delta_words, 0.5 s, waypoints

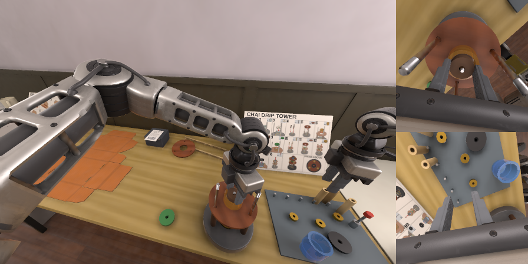R 402 349 252, 1 100 0, -39 0 -92, 33. L 108 363 230, 0 100 1, 29 1 -96, 38. Base. Camera 551, 0 54 84, 100 0 0

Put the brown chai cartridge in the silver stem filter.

R right 0 L down 1 open 15 B500500500
